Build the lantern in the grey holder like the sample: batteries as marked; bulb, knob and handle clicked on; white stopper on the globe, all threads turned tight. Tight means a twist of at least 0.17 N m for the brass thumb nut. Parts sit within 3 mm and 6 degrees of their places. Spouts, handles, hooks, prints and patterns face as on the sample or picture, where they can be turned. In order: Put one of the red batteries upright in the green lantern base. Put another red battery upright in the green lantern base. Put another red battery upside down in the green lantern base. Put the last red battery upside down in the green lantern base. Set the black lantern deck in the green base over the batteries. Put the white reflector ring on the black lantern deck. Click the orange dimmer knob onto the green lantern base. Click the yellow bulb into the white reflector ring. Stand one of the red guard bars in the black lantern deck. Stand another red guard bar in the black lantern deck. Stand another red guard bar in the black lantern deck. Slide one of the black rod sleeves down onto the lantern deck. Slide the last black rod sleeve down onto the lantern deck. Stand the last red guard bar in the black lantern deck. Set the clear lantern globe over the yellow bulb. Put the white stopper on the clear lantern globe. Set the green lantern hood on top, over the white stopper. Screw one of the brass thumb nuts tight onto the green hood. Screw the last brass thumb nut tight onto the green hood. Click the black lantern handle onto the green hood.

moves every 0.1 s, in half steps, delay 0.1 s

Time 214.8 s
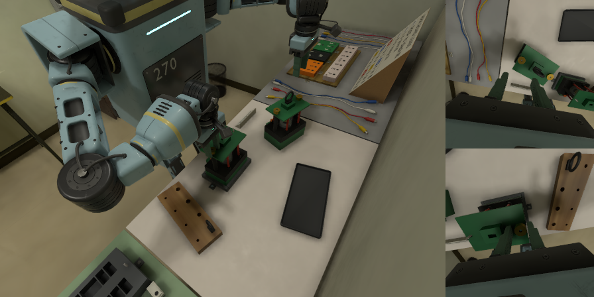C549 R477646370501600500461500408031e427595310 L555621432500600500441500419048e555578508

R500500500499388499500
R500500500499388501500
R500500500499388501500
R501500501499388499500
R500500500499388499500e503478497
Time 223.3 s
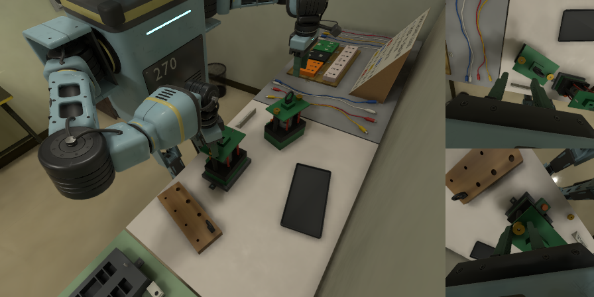C549 R477646370501600500449501586031e431577309 L555621432500600500441500419048e555578508

R500500500500490500500
R500500500500534500500
R499500501501572501500
R499500501501598501500
R500500500501610501500e497510500
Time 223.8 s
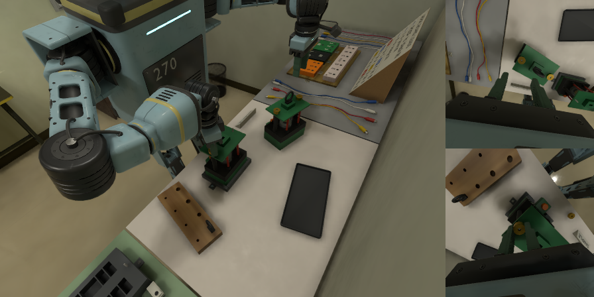C549 R477646370501600499484501599021e431579309 L555621432500600500441500419048e555578508

R500500500501612501500
R501500501501612501500
R501500501503612500500
R501500501503612500500
R500500503503612500500e497510500
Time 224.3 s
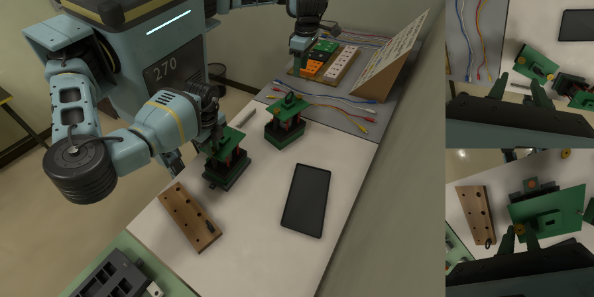C549 R477646369501600499577500564021e430583309 L555621432500600500441500419048e555578508

R500500503503612500500
R501500504503610500500
R501500504503610500500
R504500504503612500500
R504500504503612500500
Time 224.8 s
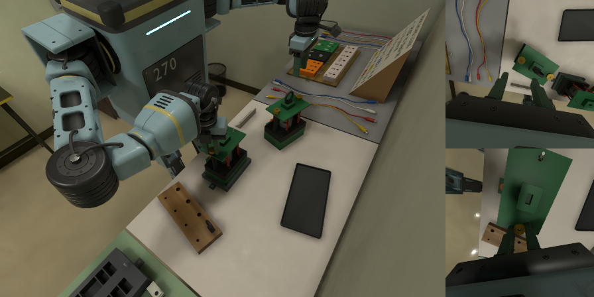C549 R477646369500600499594499467021e429587309 L555621432500600500441500419048e555578508

R506500503501612499500e499512501
R506500503501612499500
R506500503501612499500
R504500504503612500500
R506500503501612499500
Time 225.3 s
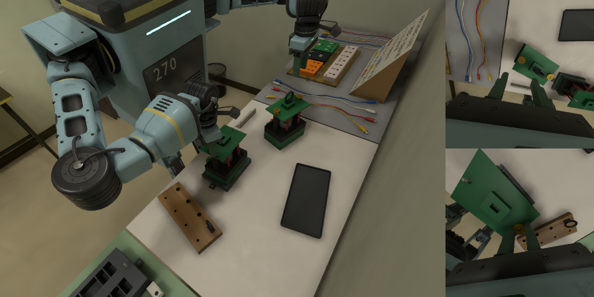C549 R477646369500600499519499402021e428592310 L555621432500600500441500419048e555579508

R506500503501612499500e496514501
R504500501501612499500
R504500501501612499500
R504500501501612499500
R504500499501612499500e494516503
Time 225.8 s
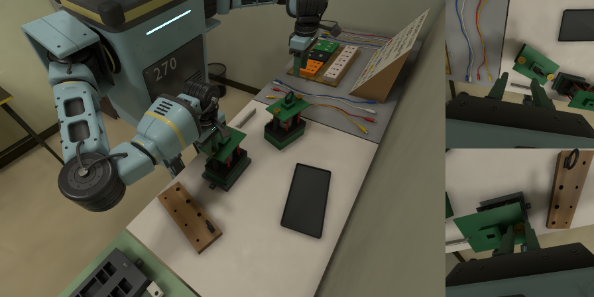C549 R477646370500600499425499434021e428597311 L555621433500600500441500419048e555578508

R504500499501610499500
R503500497501612499500
R501500499501608499500
R500500497500586500500
R500500497500560500500e499506501
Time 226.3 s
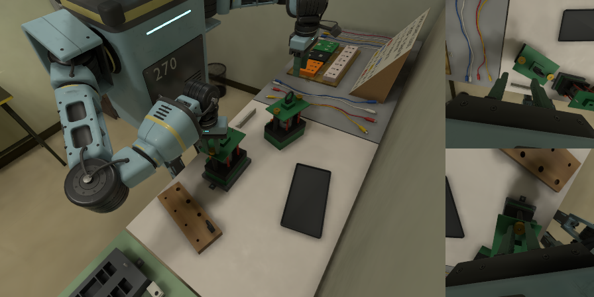C549 R477646370500600500403501523021e426602312 L555621432500600500441500419048e555578508

R500500497500532500500
hold
R500498497500502500500
hold
hold
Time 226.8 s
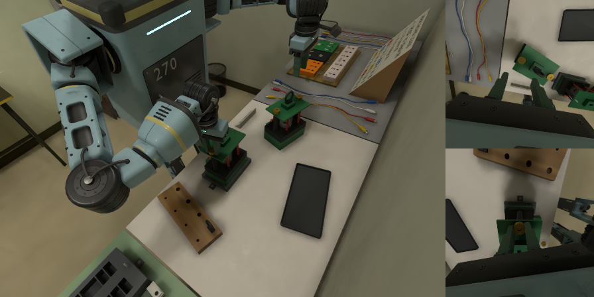C549 R477646370501600500407501537021e426602312 L555621432500600500441500419048e555579508

hold
hold
R500498497500478500510
R500498497500454500500
R500500500500428500500
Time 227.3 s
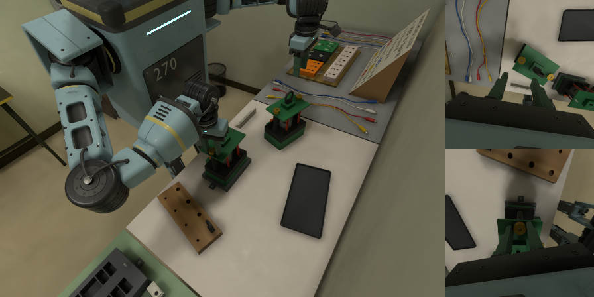C549 R477646370501600500402501522031e426601312 L555621432500600500441500419048e555578508

R500502500499406499500
R501500501499394499500
R499500501500392500500e506476494
R500500500500394500500
R500500500499394499500
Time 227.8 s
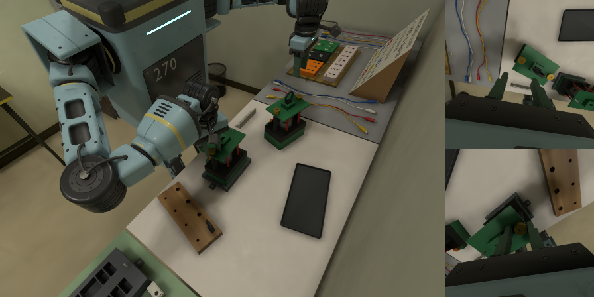C549 R477646370501600500424500435031e427596311 L555621432500600500441500419048e555579508

R500500500499394499500
R500498500500392500500
R500498500499392501500e506476497
R500500500499394499500
R501500501499394499500
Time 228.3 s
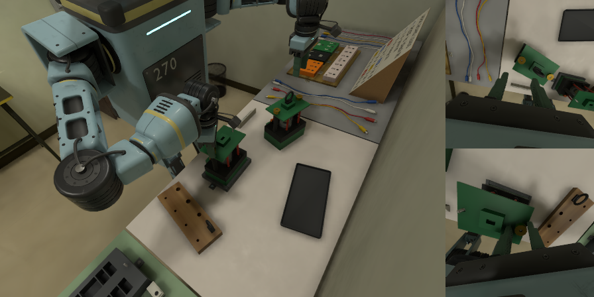C549 R477646370501600500513499401031e428591310 L555620432500600500441500419048e555578508

R500502500500394500500 L500502500
R500500500500392500500
R500500500499392499500
R500498500499394499500e507478499
R500498500499394499500
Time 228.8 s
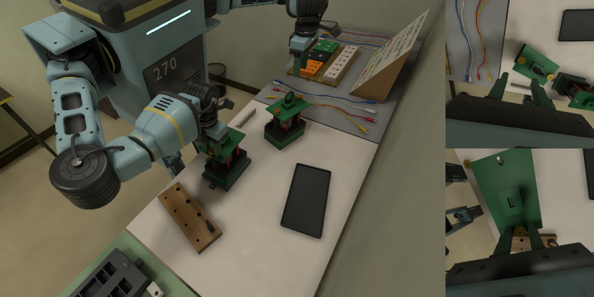C549 R477646370501600500590499457031e429587309 L555621432500600500441500419048e555578508

R500500500499392499500
R500500500500392500500
R500500500499394501500
R500500500499394499500
R501500501499394499500e504480499
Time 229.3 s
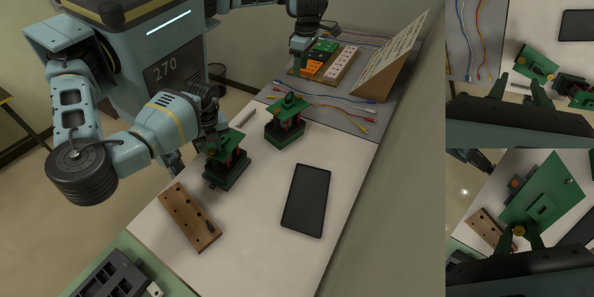C549 R477646370501600500585500552031e430584309 L555621432500600500441500419048e555578508

R500500500499392499500
R500500500499392499500
R500500500500394500500
R500498500500394500500
R500500500499398499500
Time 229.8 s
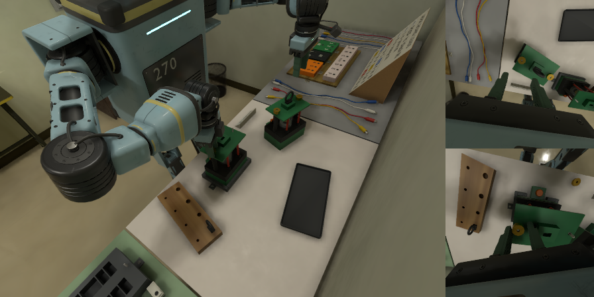C549 R477646370500600500503500600031e431580309 L555621432500600500441500419048e555578508

R500500500499418499500
R500500500500446500479
R500500500500488500500
R500500500500530500500e501498499
R500500500500570500500
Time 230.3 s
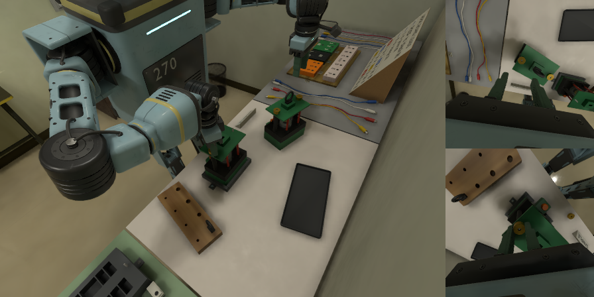C549 R477646370501600500472501596022e431578309 L555621432500600500441500419048e555578508

R500500500501596501500
R500500500501606501500
R500500500501606501500
R501500501501606501500e497510500
R501500501503606500500
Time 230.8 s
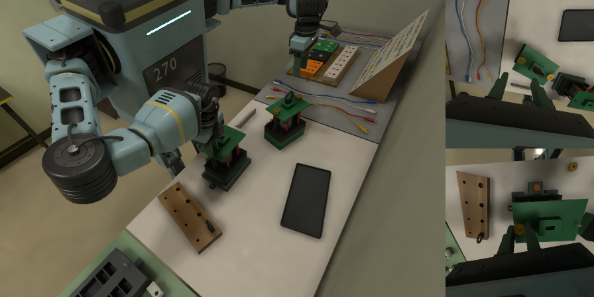C549 R477646369500600500561500579021e431582309 L555621432500600500441500419048e555579508

R501500501501608499500
R500500503500608500500
R501500504503606500500e499512501
R503500503503606500500
R504500504503608500500
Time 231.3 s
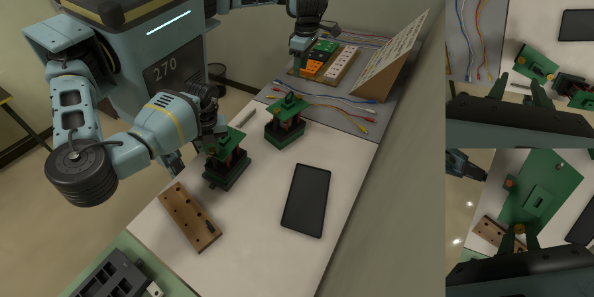C549 R477646369500600499600500492021e429585309 L555621432500600500441500419048e555579508

R504500504501608499500
R504500504501608499500
R506500503503608500500e496512501
R507500501503608500500
R506500503501608499500
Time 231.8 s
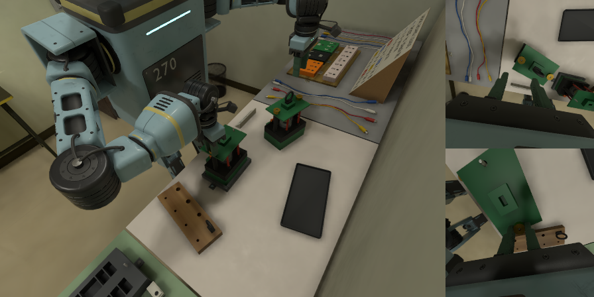C549 R477646369500600499549500413021e429589309 L555620432501600500441500419048e555578508

R506502503501608499500
R504500501501608499500
R504500501501610499500e496514501
R506500500501610499500
R506500500501610499500
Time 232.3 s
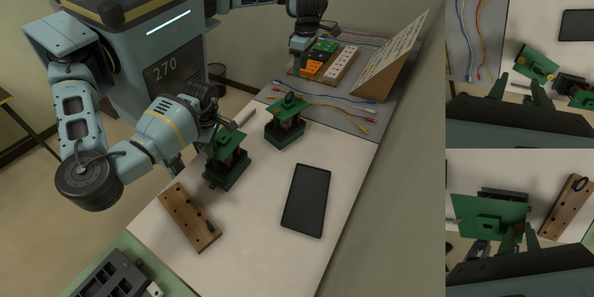C549 R477646370500600500455500411022e428594310 L555621432500600500441500419048e555578508

R504500499501610499500
R504500499500612500500
R503500497500612500500e497514503
R501500499501610499500
R501500501501606499500
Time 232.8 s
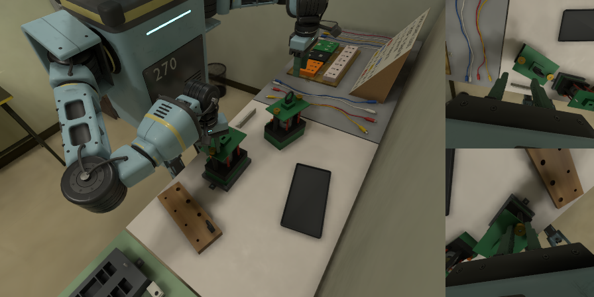C549 R477646369501600500401501490023e427599311 L555621432500600500441500419048e555578508

R501500501500586500500
R501500501500560500500
R503500500500534500500
hold
hold
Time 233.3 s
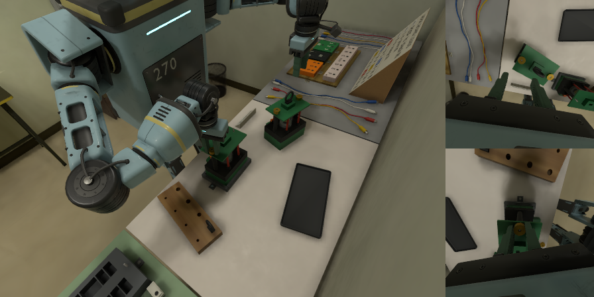C549 R477646370500600500406500535023e426602312 L555621432500600500441500419048e555578508

hold
hold
R501500499500484500510
R503500500500464500509
R500500500499438499500e503482494
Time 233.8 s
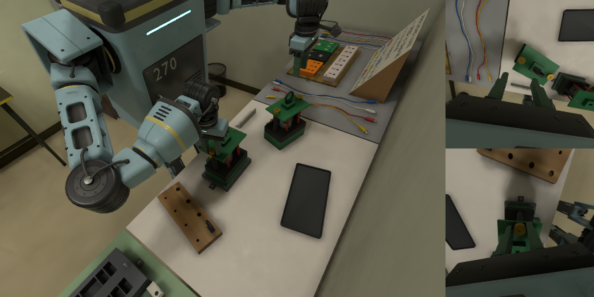C549 R477646370500600500403500523032e427602312 L555621432500600500441500419048e555578508

R500500500499416499500
R500500500500406500500
R500500500500406500500
R500500500500406500500
R500500500500406500500
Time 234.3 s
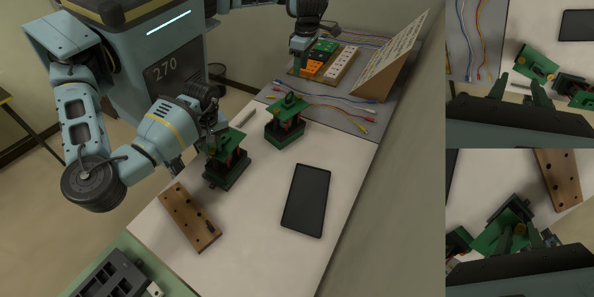C549 R477646370501600500417500444032e427597311 L555621432500600500441500419048e555578508

R500500500499406499500e503478494
R500500500499404499500
R500498500500404500500
R500500500500410500500
R500500500500428500500
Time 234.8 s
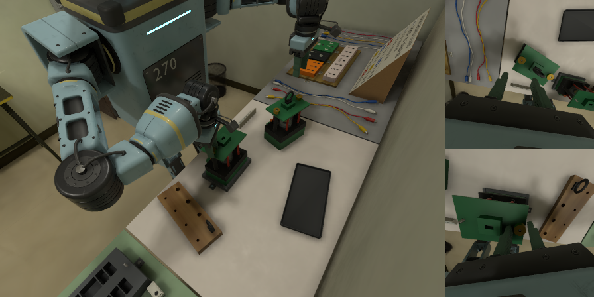C549 R477646370501600500489500401032e428593310 L555621432500600500441500419048e555578508

R500500500500452500479
R500500500500490500500
R500500500500528500500
R500500500500562500500e501506501
R500500500500584500500
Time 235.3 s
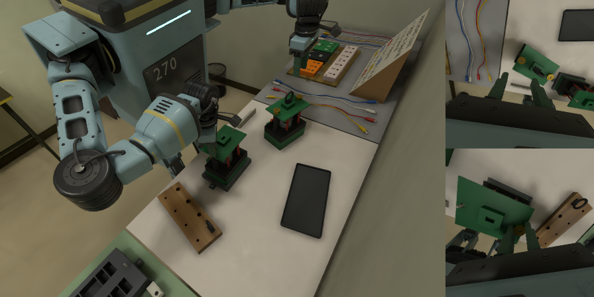C549 R477646370501600500488500401022e428593310 L555621432500600500441500419048e555579508

R501500499500596500500
R500500500501600501500
R500500503501600501500
R500500503501598499500e497512503
R500500503501594499500
